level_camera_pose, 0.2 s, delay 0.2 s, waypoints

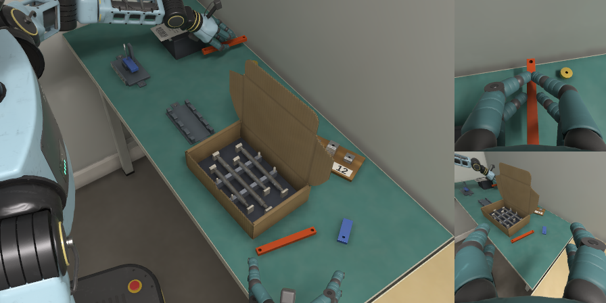R 100 691 296, 23 38 90, 97 -10 -21, 112, tips 19 -66 131, 19 66 131, -19 66 131, -19 -66 131. L -6 905 1170, 66 67 35, 42 6 -91, 0, tips 18 7 131, 19 -5 131, -19 -11 131, -19 17 131. Base. Camera 1777, 0 78 62, 100 1 0
R525673324523538590597490479112t500500500i500500500m500500500r500500500 L499726543566567535542506409000t500500500i500500500m500500500r500500500 B500500500

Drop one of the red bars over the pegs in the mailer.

L498722540566567535542506409000t500497499i500506498m500506498r500495498 B501499500
